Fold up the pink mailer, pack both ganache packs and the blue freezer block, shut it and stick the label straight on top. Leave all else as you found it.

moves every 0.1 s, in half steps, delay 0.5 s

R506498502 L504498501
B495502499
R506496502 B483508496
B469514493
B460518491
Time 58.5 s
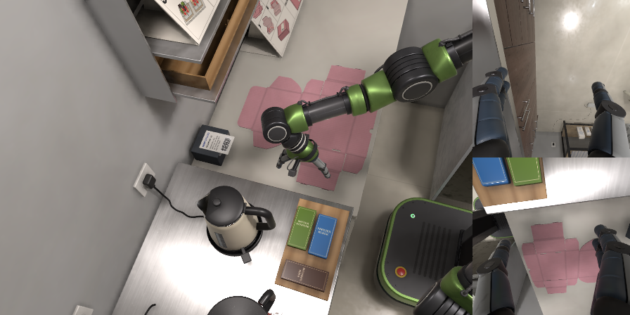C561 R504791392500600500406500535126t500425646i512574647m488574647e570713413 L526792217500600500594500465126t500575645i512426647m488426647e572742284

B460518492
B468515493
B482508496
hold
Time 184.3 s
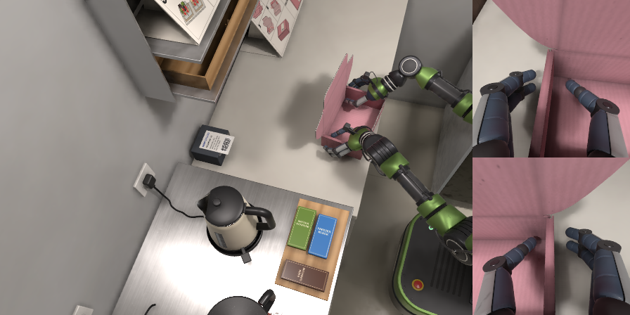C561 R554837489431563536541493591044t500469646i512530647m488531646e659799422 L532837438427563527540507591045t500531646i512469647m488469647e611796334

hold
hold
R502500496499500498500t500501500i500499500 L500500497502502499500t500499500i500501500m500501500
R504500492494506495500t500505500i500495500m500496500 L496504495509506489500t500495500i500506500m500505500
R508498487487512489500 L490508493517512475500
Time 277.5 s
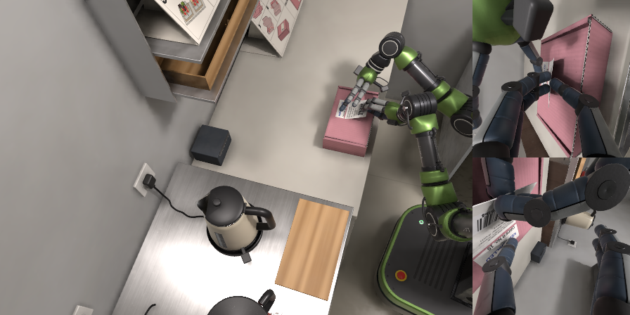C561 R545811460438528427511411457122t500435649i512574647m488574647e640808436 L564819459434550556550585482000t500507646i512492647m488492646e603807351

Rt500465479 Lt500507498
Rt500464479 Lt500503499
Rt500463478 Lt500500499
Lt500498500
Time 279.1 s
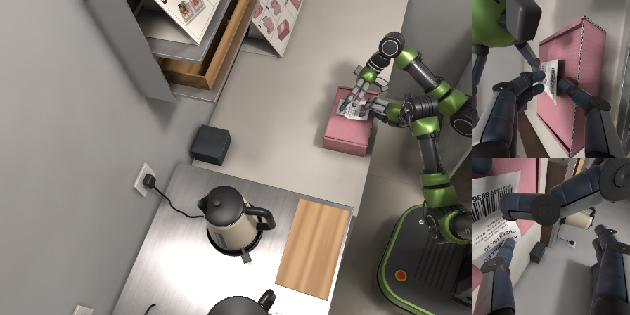C561 R545810459438527426512411457126t500431648i512574647m488574647e640808436 L567819458437550559549585480020t500519646i512482647m488482646e604807349

L503496468
L499500484
L497500497500500500500
hold
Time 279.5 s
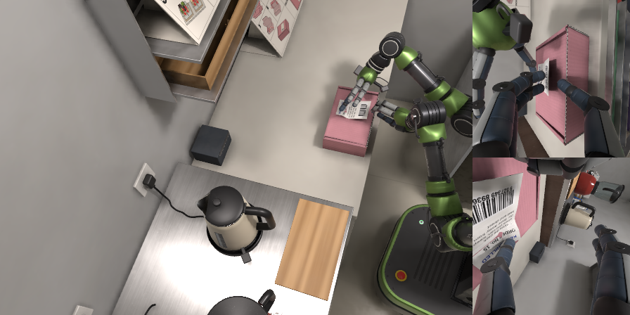C561 R545810459438527426512411457126t500431648i512574647m488574647e640808436 L572818453442550564547585476019t500518646i512482647m488482646e605809344

hold
hold
hold
L497502503
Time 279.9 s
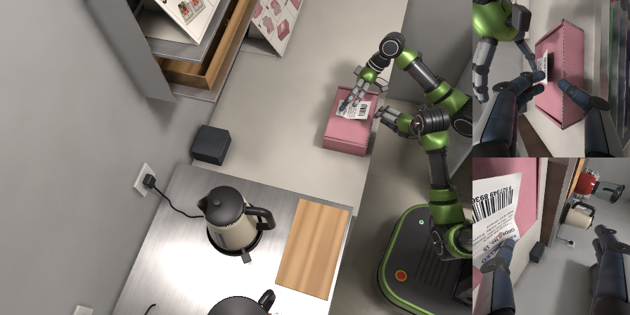C561 R545810459438527426512411457126t500431648i512574647m488574647e640808436 L573817447443551565547585476020t500519646i512482647m488482646e606810338

L494504505
hold
hold
hold
L490502498502500496500
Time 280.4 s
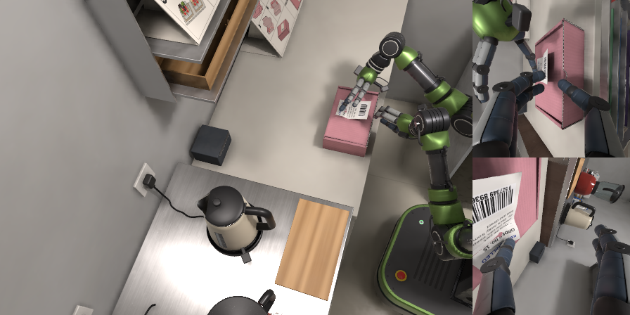C561 R545810459438527426512411457126t500431648i512574647m488574647e640808436 L573817447443550565547585476020t500519646i512482647m488482646e606810338

L451500479508500476500
L407498460518498454500
L371502453526498433500
L362508458530498426500
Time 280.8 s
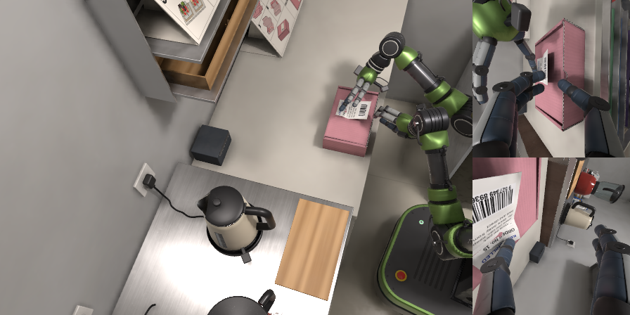C561 R545810459438527426512411457126t500431648i512574647m488574647e640808436 L573817448443550565547585476020t500519646i512482647m488482646e606810338

L391518472526498439500
L433528485517498460500
L472538496
L490540501
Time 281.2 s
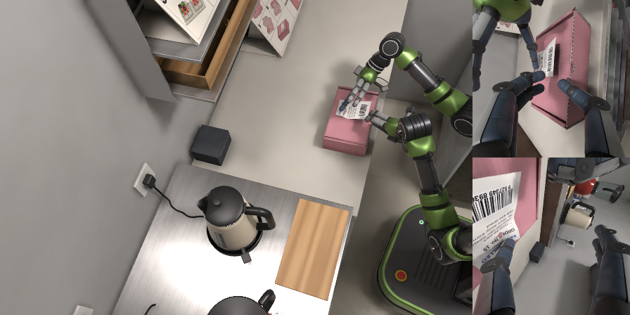C561 R545810459438527426512411457126t500431648i512574647m488574647e640808436 L560818442455557569566573483020t500519646i512482647m488482646e602811335

R503520500 L499532501500500497500
R504518499
R513516496
R523516495496500493500 Lt500504502
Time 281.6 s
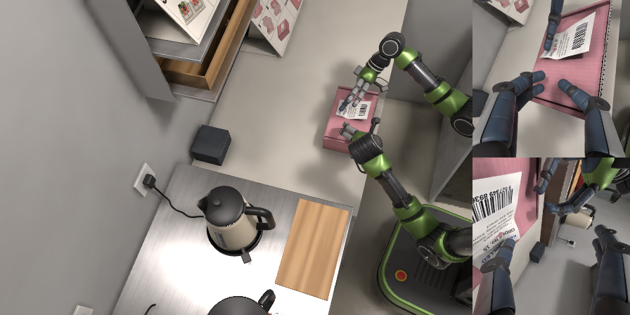C561 R545810459438527427512411457126t500431648i512574647m488574647e640808436 L546822439472559576585553491020t500519646i512482647m488482646e596810335

R534516493 Lt500505502
R542518489 Lt500506502
R547520487 Lt500507502
R549520485 Lt500508503
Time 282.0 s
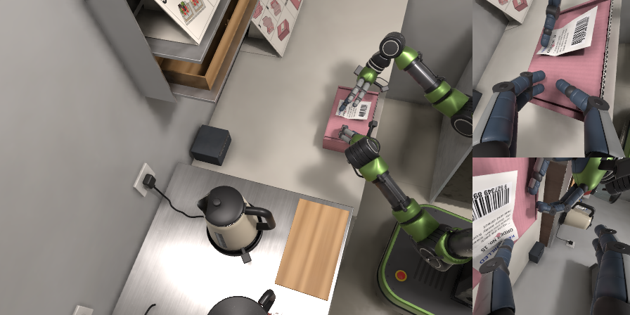C561 R546809458438527426513411457126t500428647i512574647m488574647e640808436 L546824439473558577585551491016t500516644i512482647m488482646e596810334

R547522484t500473482 Lt500509503
R547522484t500474482
R547522484t500475483 Lt500510503
R547522484t500476484
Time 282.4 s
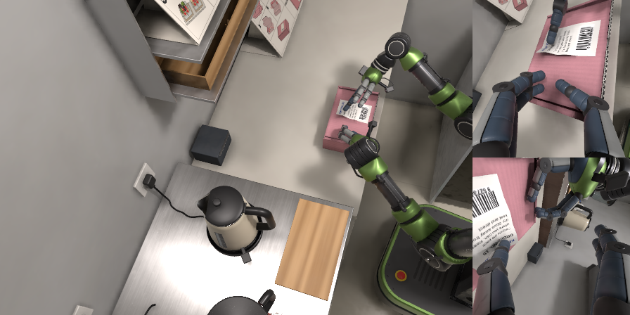C561 R550809457438527426514411456126t500423645i512574647m488574647e643809434 L546824439473558577585551492016t500515644i512482647m488482646e596810334

R545522484 Lt500511503
R543522485t500479485
R535522487t500480486 Lt500512504
R529522490
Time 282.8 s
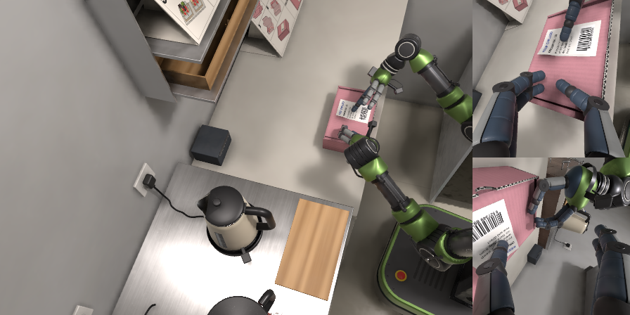C561 R557809455438527427515412455126t500421644i512574647m488574647e648810430 L546824439473558577585551492017t500516644i512482647m488482646e596810334

Rt500480488 Lt500513504
Rt500481488 Lt500513504
Rt500481489 Lt500514504
Rt500482489
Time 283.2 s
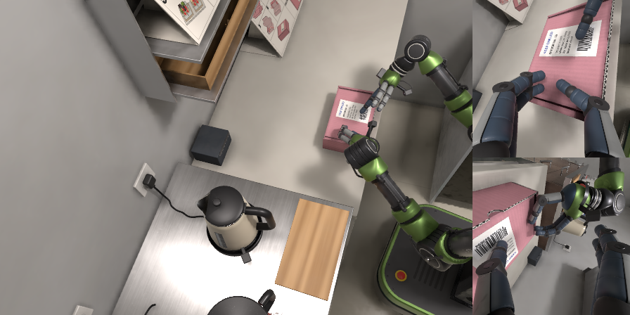C561 R564809452438528427514412454126t500421643i512574647m488574647e652811426 L546824439473558577585551492017t500516644i512482647m488482646e596810334

Rt500482489
Rt500483489 Lt500514503
Rt500483489 Lt500515503
R507516496t500484490 Lt500519503i500496500m500496500
R506504495 Lt500529501i500488500m500488500
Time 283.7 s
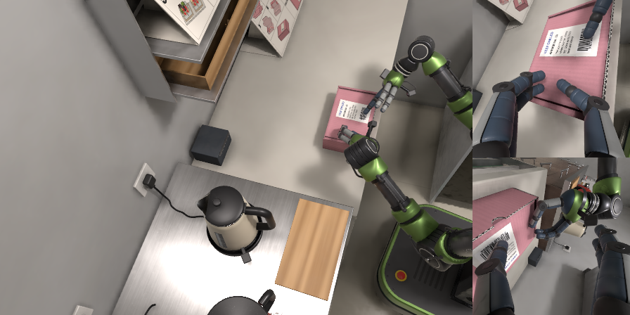C561 R566809452438528427514412454126t500421644i512574647m488574647e654812424 L546824439473558577585551492018t500517645i512482647m488482646e596810334

R504490496t500484490 Lt500541499i500480500m500480500
R503472497t500485491 L503516500t500549496i500478500m500478500
R505456506495502494500t500488493 L507516499t500549496
R514438539499506501500t500495497 L511514498t500546497
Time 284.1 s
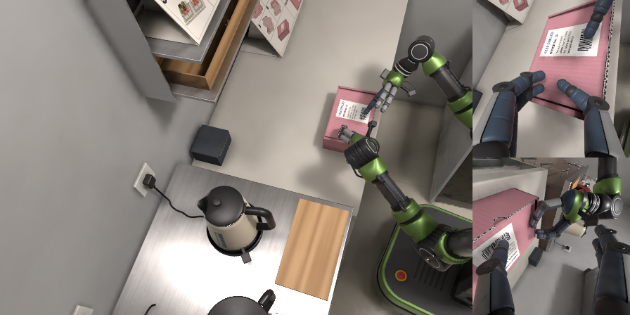C561 R566809452438528427514412455126t500423644i512574647m488574647e654812424 L546824439472558577585551492019t500518645i512482647m488482646e596810334

R523428576502510509500t500511507 L511510498t500543497
R531432612506512513500t500516509 L511498498t500541497
R535444625509514516500t500515508 L507486493t500539496
R533458613508512512500 L497472470
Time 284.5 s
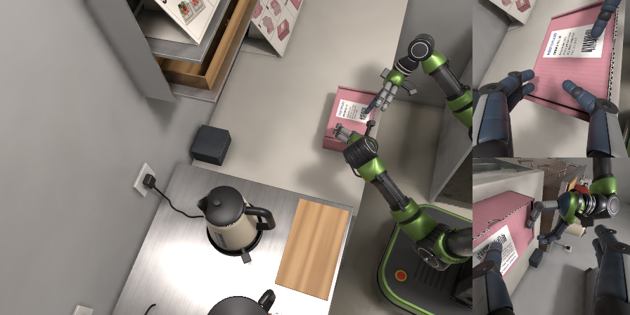C561 R566805451438528426510410457126t500409637i512574647m488574647e652812426 L544822439472557577585552493053t500531643i512461647m488461647e596810334

R527468589508508509500 L483462440t500523495
R516480550 L470456411t500510497
R508488520 L462456396501500504500t500483504
L461462395504496504500t500473505
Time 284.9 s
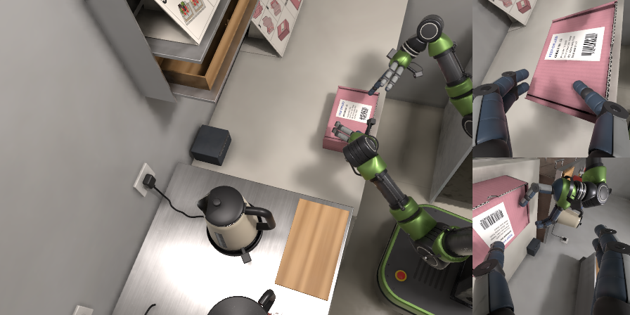C561 R571793468432526432513412454126t500421644i512574647m488574647e649810436 L545819439473558577586551492078t500552645i512457647m488457646e595810335

L466470404506494503500t500474504
L478480437506494503500t500484501
L489492467
Lt500497500
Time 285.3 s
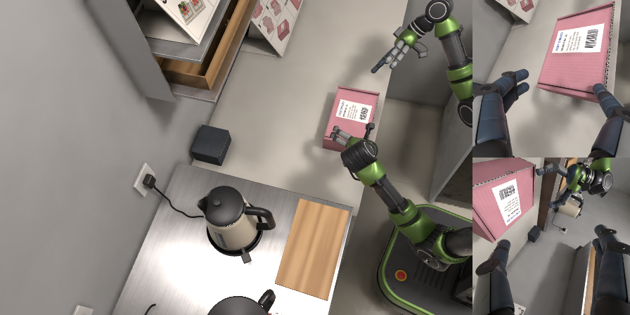C561 R575789481429525435515415450126t500424645i512574647m488574647e648808443 L541813429473559576585551491100t500574641i512457647m488457646e595811333

hold
L501500499
hold
hold
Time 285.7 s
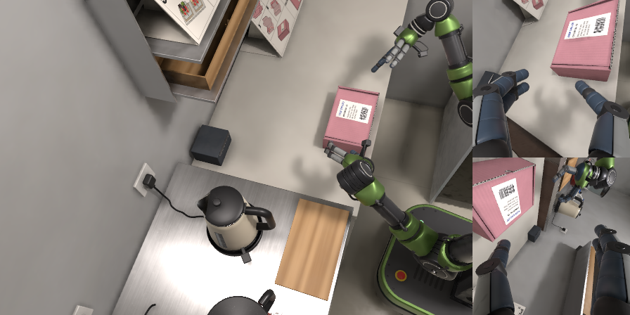C561 R574789481428526435515415450126t500424645i512574647m488574647e648807443 L535808414469556577585553495072t500546645i512457647m488457646e597811327

L503498497
L504498496
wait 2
L502500496
hold
